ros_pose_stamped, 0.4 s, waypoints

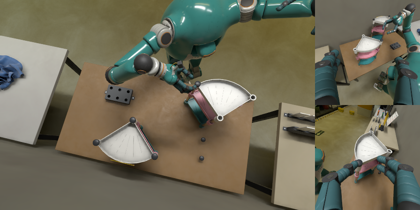R 372 -216 468, 38 76 -53, 92 -29 25, 43, tips 0 -31 146, 12 30 146, -12 30 147. L 321 189 638, 42 -70 -58, -86 -51 0, 126, tips 0 75 145, 12 -74 147, -12 -74 147. Base. Camera 579 -434 1208, -21 6 -98, 32 95 -1
right_pose: {position: {x: 0.3717, y: -0.2156, z: 0.4678}, orientation: {x: -0.667, y: -0.565, z: -0.446, w: 0.191}}
right_gripper: {position: 0.0432}
right_thumb: {thumb_x: 0.0000, thumb_y: -0.0306, thumb_z: 0.1459}
right_index: {index_x: 0.0115, index_y: 0.0298, index_z: 0.1464}
right_middle: {middle_x: -0.0115, middle_y: 0.0296, middle_z: 0.1467}
left_pose: {position: {x: 0.3211, y: 0.1890, z: 0.6384}, orientation: {x: 0.770, y: -0.442, z: 0.401, w: 0.227}}
left_gripper: {position: 0.1261}
left_thumb: {thumb_x: 0.0000, thumb_y: 0.0751, thumb_z: 0.1454}
left_index: {index_x: 0.0115, index_y: -0.0741, index_z: 0.1465}
left_middle: {middle_x: -0.0115, middle_y: -0.0741, middle_z: 0.1465}
base: {forward: 0.0000, left: 0.0000, turn_left: 0.000}

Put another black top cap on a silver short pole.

right_pose: {position: {x: 0.3747, y: -0.2179, z: 0.4662}, orientation: {x: -0.668, y: -0.564, z: -0.446, w: 0.193}}
right_gripper: {position: 0.0431}
right_thumb: {thumb_x: 0.0000, thumb_y: -0.0307, thumb_z: 0.1458}
right_index: {index_x: 0.0115, index_y: 0.0293, index_z: 0.1464}
right_middle: {middle_x: -0.0115, middle_y: 0.0298, middle_z: 0.1466}
left_pose: {position: {x: 0.3250, y: 0.1861, z: 0.6376}, orientation: {x: 0.771, y: -0.442, z: 0.398, w: 0.227}}
base: {forward: 0.0411, left: -0.0274, turn_left: -0.127}
